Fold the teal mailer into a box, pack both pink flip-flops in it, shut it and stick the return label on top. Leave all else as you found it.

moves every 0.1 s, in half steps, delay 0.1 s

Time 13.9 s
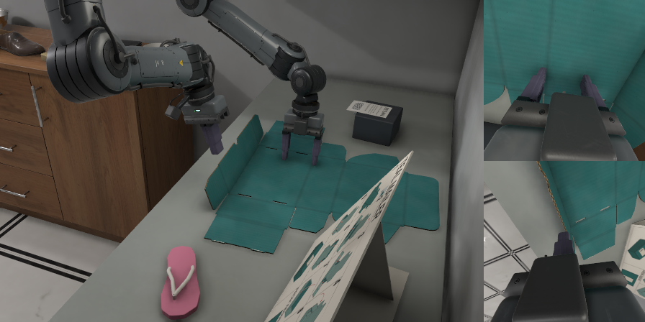C531 R481643496526596491581473447000e440561420 L536666527495599487406500533069e469569572

R438502443508532498500
R452510455508532498500
R468522472508532498500
R479534488510534499500
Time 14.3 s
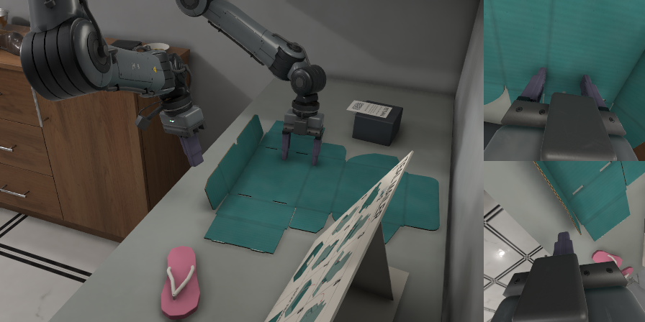C531 R471645486526596491564476427000e438555410 L536666527495599487406500533069e469569572

R486540496509534501500
R490540501511532502500e477512515
R497540498511530502500
R520540482508526502500
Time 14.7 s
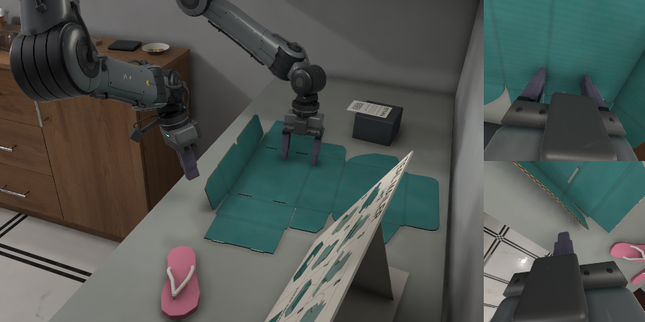C531 R470654484523597492544482412000e432558413 L536666527495599487406500533069e469569572

R544540468506522501500
R563526460507524500500
R568510463507530500500
R569504473507534500500
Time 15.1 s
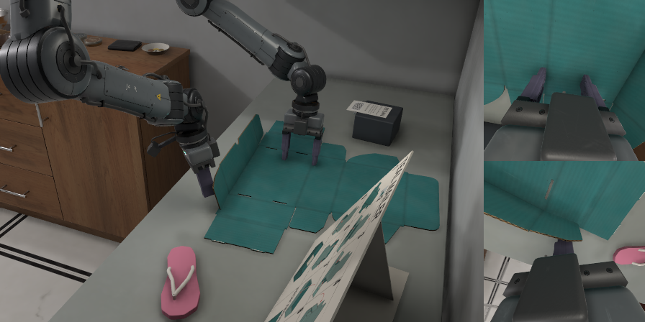C531 R483660476521597493526487404000e428560416 L536666527495599487406500533069e469569572

R570500492508534498500
R567500516507534500500
R563500539508534502500
R551500560509534505500e526528571
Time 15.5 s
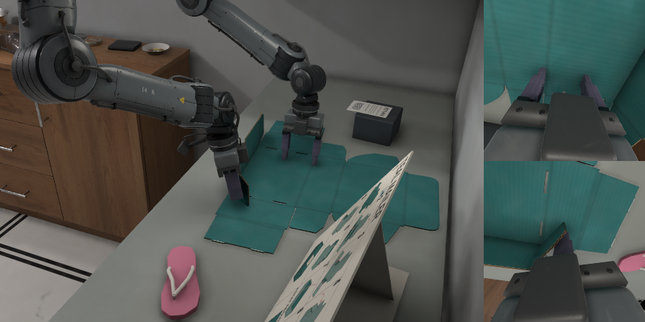C531 R499660479519598493500493400000e430565427 L536666527495599487406500533069e469569572

R534500569509534505500
R513500573509534505500
R491500574508532507500
R468502570507524509500
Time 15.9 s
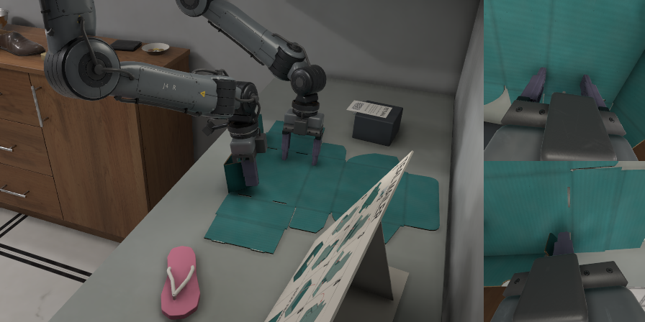C531 R503660493513599495475499403000e433570442 L536666527495599487406500533069e469569572

R463500559505516508500
R503494515
R554486471502502501540
R573488439502498501540
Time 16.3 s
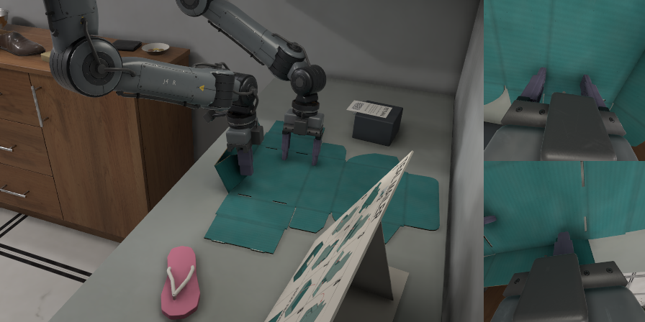C531 R506658497510599497467500405000e433571448 L536666527495599487406500533069e469569572

R564494431504496505540
R552500419506494506540e527496497
R545502415508494507540e530494492
R540506412509494508540
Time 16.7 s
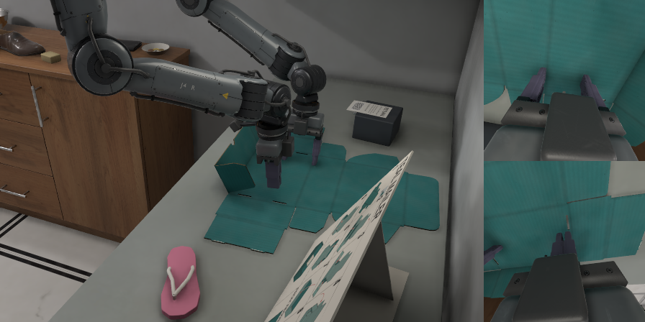C531 R518657482507600500471502404012e437570448 L536666527495599487406500533069e469569572

R544508417509494508540
R556522436506494506540
R563534460503496502540
R540534484502500501528
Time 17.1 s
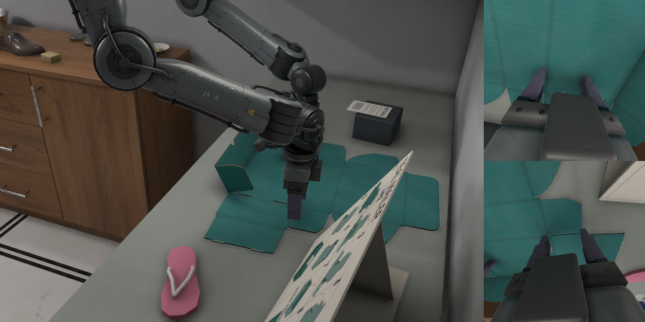C531 R532662465502600507475507403076e454566447 L536666527495599487406500533069e469569572

R508530495
R493520500
hold
hold
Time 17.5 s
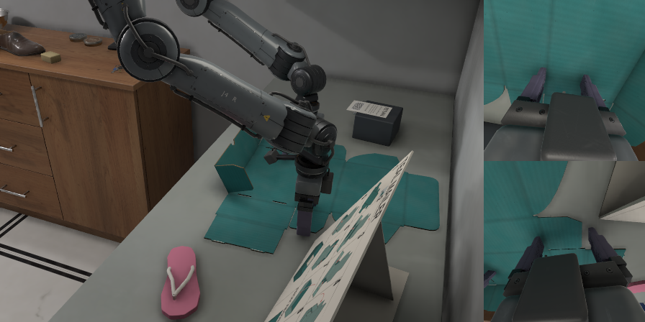C531 R534665464502600507475507404090e459564447 L536666527495599487406500533069e469569572

hold
hold
hold
R494504503
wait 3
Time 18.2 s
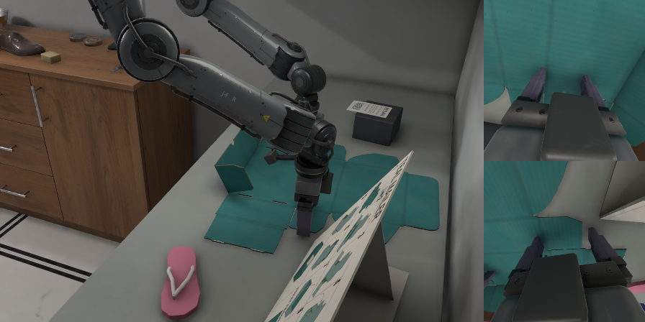C531 R534666464502600507474507404090e459564447 L536666527495599487406500533069e469569572

R498506508
R502510517
R502508520
R502504517499498497500
R499500513496498484500
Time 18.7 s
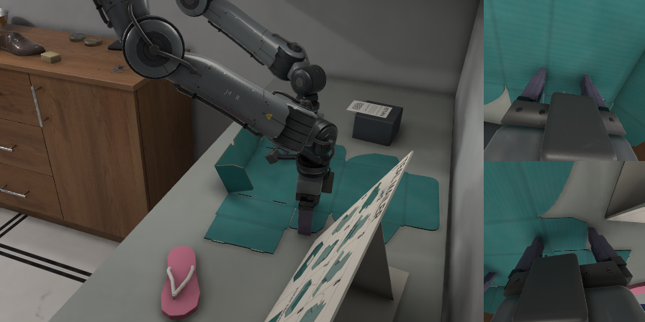C531 R535667466502600506474506404091e460563449 L536666527495599487406500533069e469569572

R498496511496502472500
R500490512504512474500 L478530513
R505484512513520482500
R505474512515518490500
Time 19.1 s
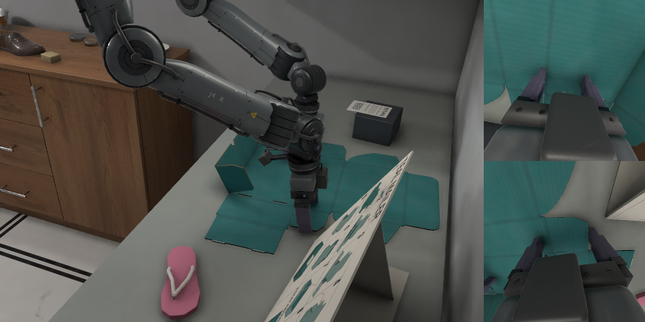C531 R536665467518598504470509405091e449567445 L536666527495599487405500533069e469569572

R504464514513508494500
R505456526502502497500
R510452538492500498489
R514454555487496495500
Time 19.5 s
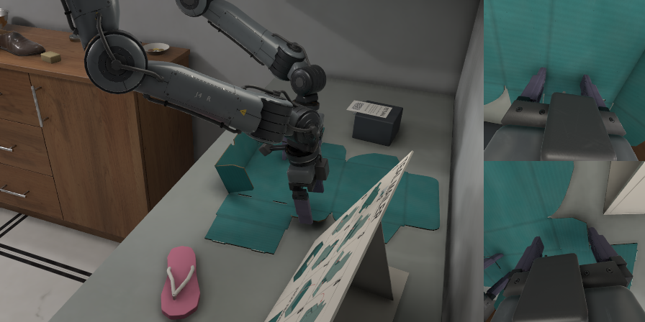C531 R537656469522597505464513407091e445568445 L536666527495599487405500533069e469569572

R515464565483494493467
R512486567483496493500
R507508562485498494465
R506524552490498494500
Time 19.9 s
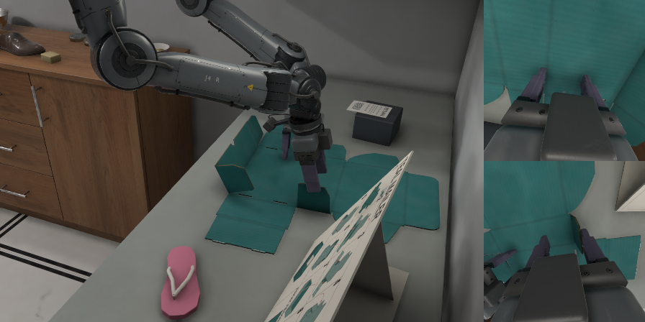C531 R541650481526596493467502406051e451567448 L536666527495599487405500533069e469569572

R507536544
R506560541499500497500
R505570538
R496514519e513494510
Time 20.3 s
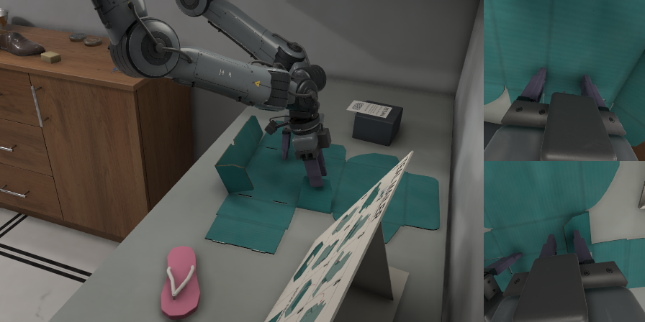C531 R544661490529595490468500405036e460564458 L536666527495599487405500533069e469569572

R483448493500500500540
R466430466500500500540
R451440457502500501540
R444450446502500501540
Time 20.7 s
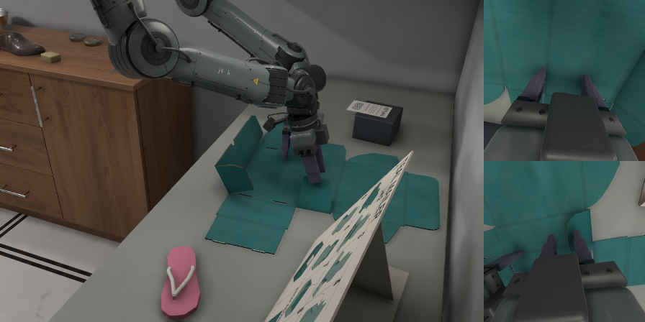C531 R540651487529595490468500405039e450567447 L536666527495599487405500533069e469569572

R438458440501498503540
R428478441505496512529
R421498442511494520500
R418508442514494524500
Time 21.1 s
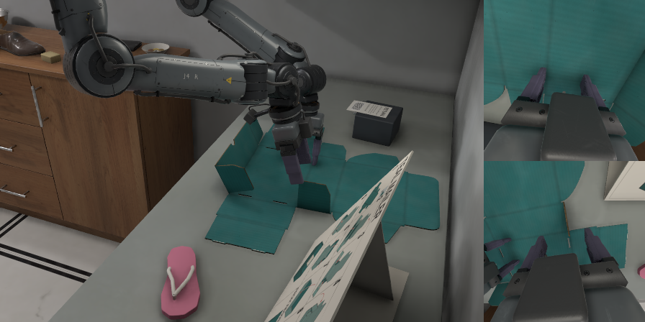C531 R527644475524597494470501405087e432569441 L536666527495599487405500533069e469569572

R416508441513494526500
R416508441513494526500
R422508447512494523500
R448506470507496516500
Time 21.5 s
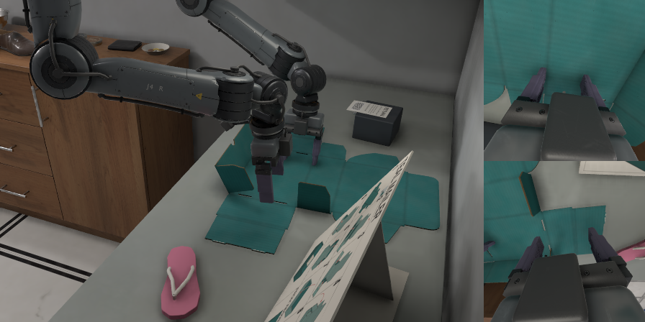C531 R510645462506600505474506404090e420572453 L536666527495599487405500533069e469569572

R479504492
hold
R497500501
hold
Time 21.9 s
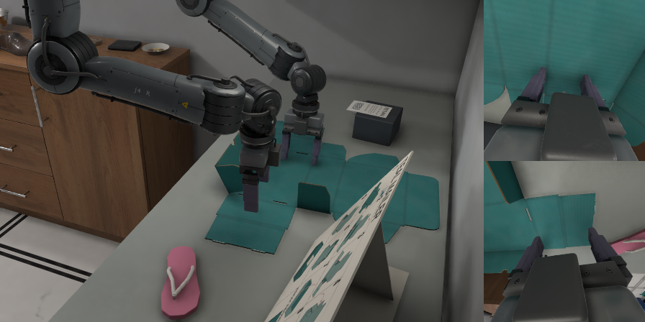C531 R506646459502600507475507404090e420572455 L536666527495599487405500533069e469569572

Re505500491
R498504503
R503510502499498497500e506498474
R505518503500496493500e508494451
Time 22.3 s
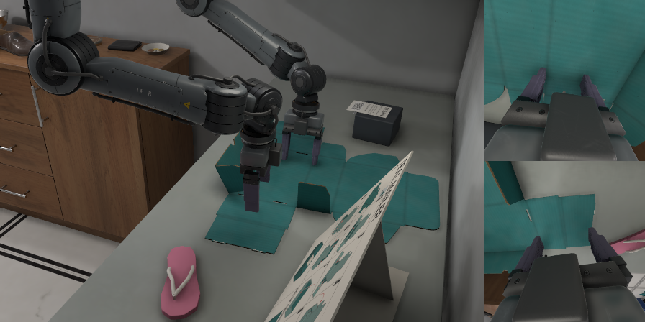C531 R506646459502600507475507404090e421571451 L536666527495599487405500533069e469569572

R501526498500496493500e513490431
R489536491e517486420
R474542480502500501500e518480418
R462542470502502504500e515476423
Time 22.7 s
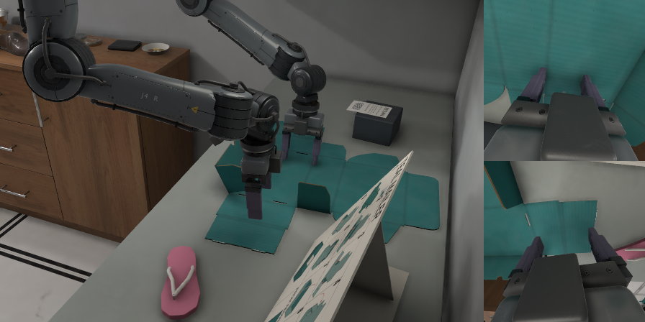C531 R506652458506600506477507403090e425568435 L536666527495599487405500533069e469569572

R458536466501502505500e511478434
R461528472501502505500e509482454
R476514486501502505500e504490477
R488506497
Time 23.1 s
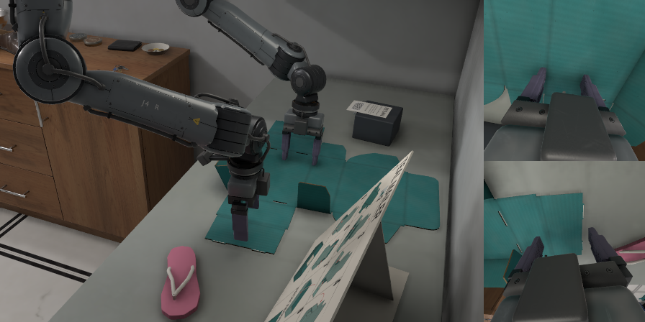C531 R499659451502600506475507403090e426564424 L536666527495599487405500533069e469569572

hold
hold
R497526505
R500546507
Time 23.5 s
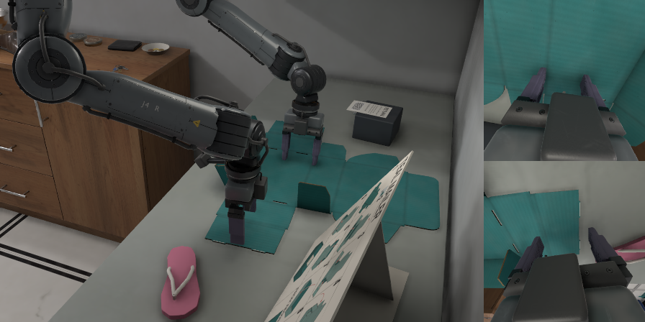C531 R499660451502600507475507403090e427565425 L536666527495599487405500533069e469569572

R503538515
R502518520
R500506516
R498502511499500497500
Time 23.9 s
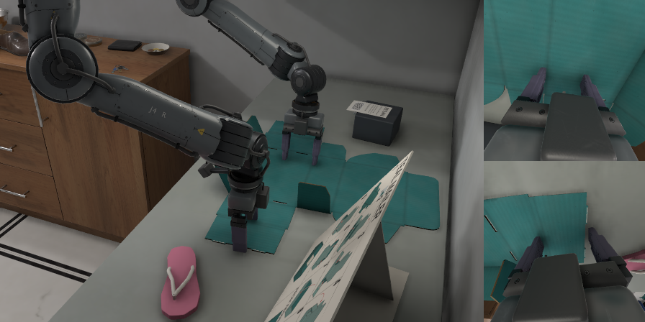C531 R500666453501600507475507403090e430565427 L536666527495599487405500533069e469569572

R496500507495498485500
R496496507493502473500
R500488507504512474500
R503482506514520480500
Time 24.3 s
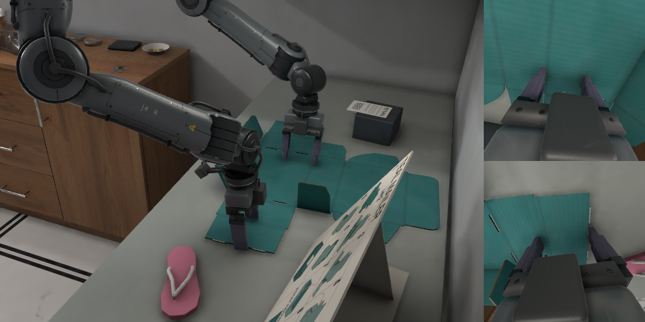C531 R501666454514599503474506404091e423564423 L536666527495599487405500533069e469569572

R503466506517514482500
R500452507516502481500
R498450511514500480500
R500454512514502480500
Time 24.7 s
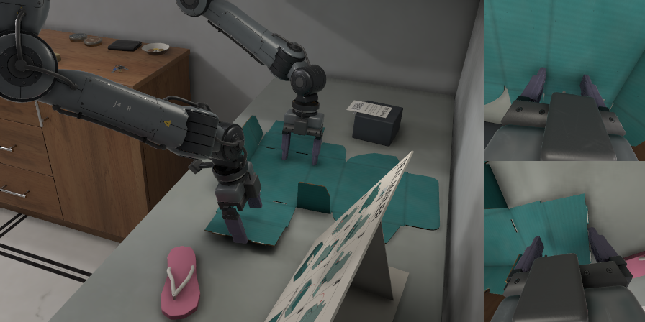C531 R502658454528595512469521407090e413560418 L536666527495599487406500533069e469569572

R500458512514504480500e464478474
R500458512512504479500
R501460514512504479500
R502462517511506481500
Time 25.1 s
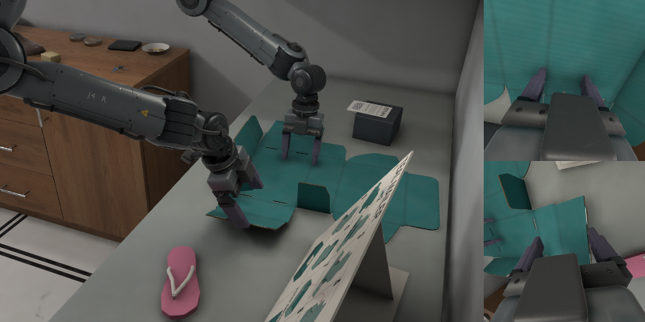C531 R503648456543588519471534411090e406556414 L536666527495599487405500533069e469569572

R502462520508506482500
R503458523508506482500
R507452532508508479500
R514446543506510478500
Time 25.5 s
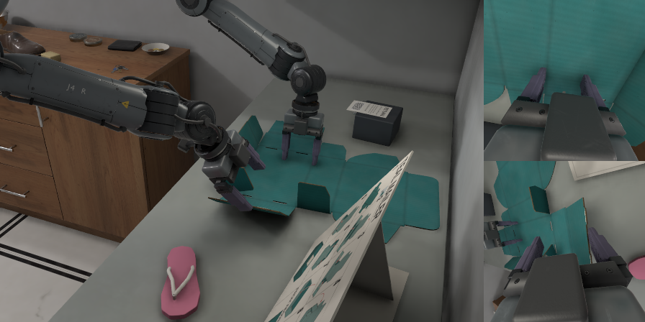C531 R504638460556580523472544415090e399554414 L536666527495599487405500533069e469569572

R519452555503508483500
R519466555499506490460
R510494543498502496460
R500520528497500501460
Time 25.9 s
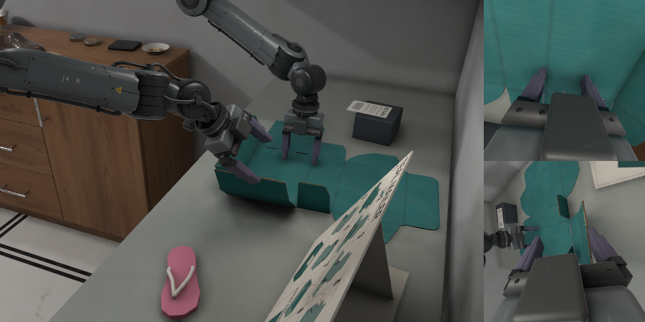C531 R509629471566573520472548417090e397558421 L536666527495599487405500533069e469569572

R495532520497500501500
R493532519497500501460
R492522514497500501460
R494510506499500502460
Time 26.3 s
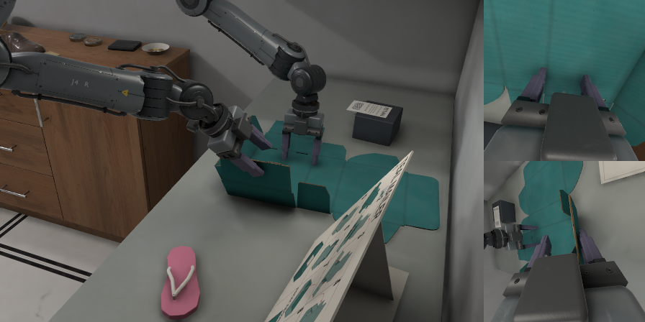C531 R509635474565574518472546415050e398561426 L536666527495599487405500533069e469569572

R495504501501500503460
R495502501502500501460
hold
hold
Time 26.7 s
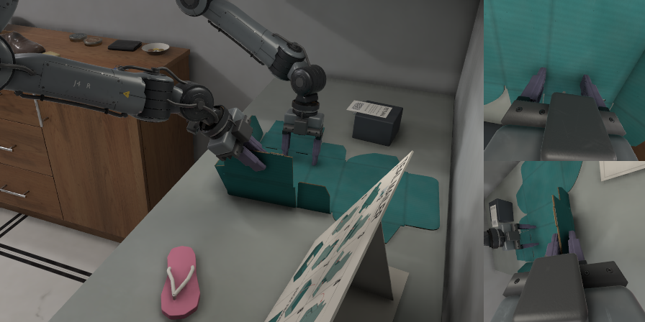C531 R509635474565574518472545415008e399561426 L536666527495599487406500533069e469569572

hold
hold
hold
Le519496507
hold
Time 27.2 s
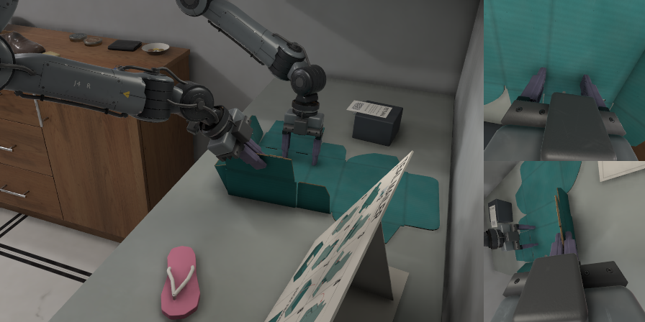C531 R509636474565574517471545415006e399561426 L536666527495599487406500533069e469569572

hold
R494500506
hold
hold
R503498530489500503500
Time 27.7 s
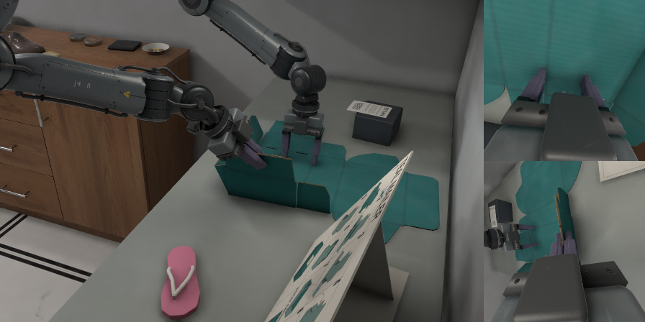C531 R509636474565574517471545415006e399561426 L536666527495599487406500533069e471568573

R511496553475500506500e532530549
R515502565470500508500
R514508559469500510500
R514516559469500510500
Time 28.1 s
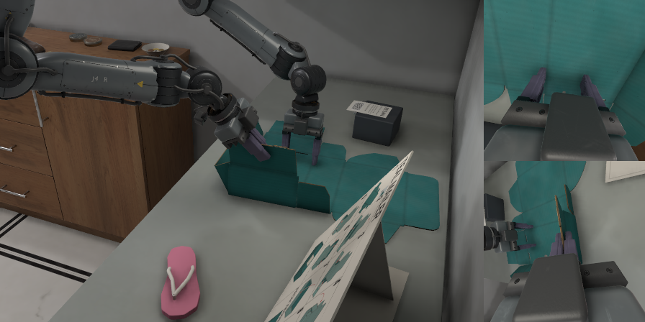C531 R512635484560580503469526409006e408568439 L536666527495599487406500533069e471569573

R513524561471500511500
R512532558470500512500
R512544558473498510500
R508546549484496507500
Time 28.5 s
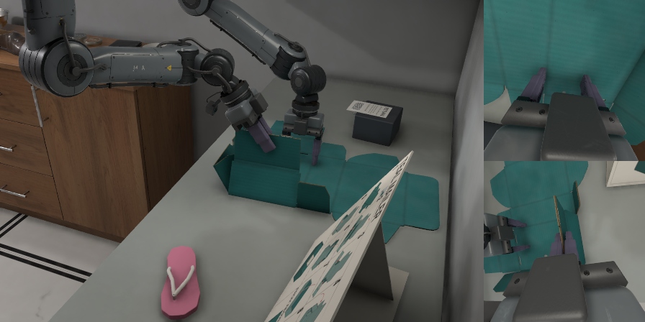C531 R516637494553583480467498406008e427572457 L536666527495599487406500533069e470569573

R499524518495498504500
R489504487506498501500
R481484461513498498516e462500434
R476478446517500494500e446494415
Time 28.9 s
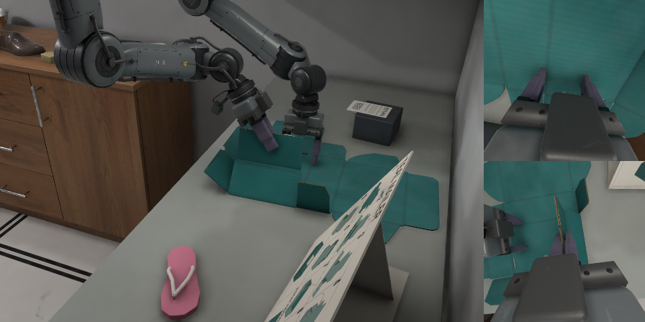C531 R516638495551583476468493406007e427572454 L536666527495599487406500533069e470569573

R474478441519500495500
R475476444516500496500
R478470450511500497500
R484446465507500500500
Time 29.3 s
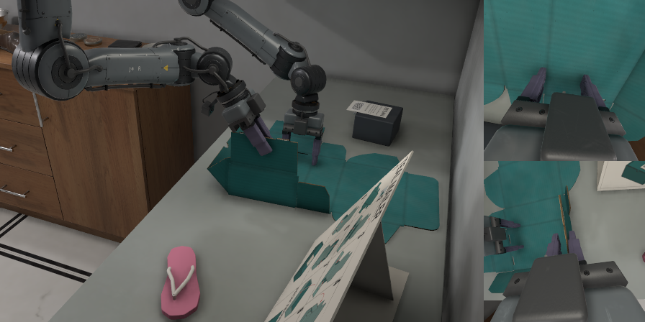C531 R512632483554583486468505406024e415569439 L536666527495599487406500533069e471569573

R490432482505500508536 L478526513501496505460
R501468526502498520500 L476500521502480504460
R510516566500498528537 L472468532502458501460
R512544582499500530500 L480444542500436496500
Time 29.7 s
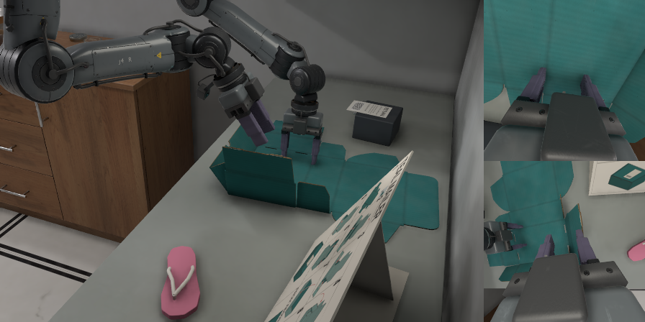C531 R511624483546588489468505405059e421570441 L533665529496599487403499523067e463571575

R515554569499500525500 L489438542501420491460
R505572542501500514500 L485444542501414491460
R493590524 L480448546501412491468
R493598512 L472454548501420491500
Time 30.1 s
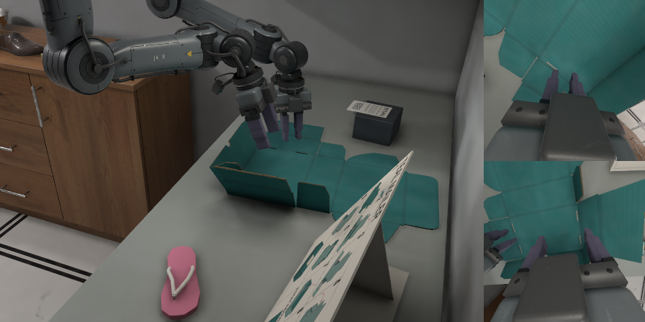C531 R513637496532594489468500405075e424572458 L530652539509599489407505465010e443572580

R507598504 L462460545498432492500
R518598497 L442476543494448494500
R523592493 L424490543493460496500
R515564495 L415498543493468496500
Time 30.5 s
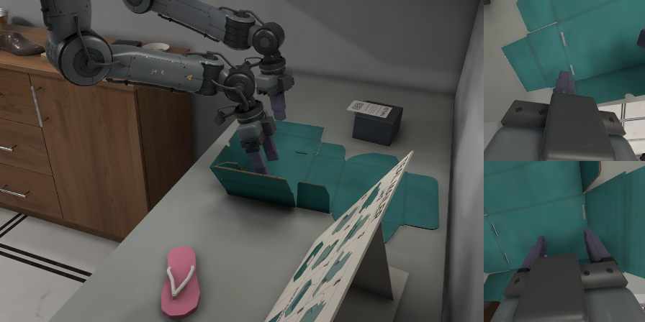C531 R515659497532594489468500405075e427571467 L519645549518598493433507426000e425568585

R504532498 L416498541493470496500
R495520497500500500500 L416498541492470498500
R490520497 L416498541490470497500
R486524496e500500493 L416496541490470497500
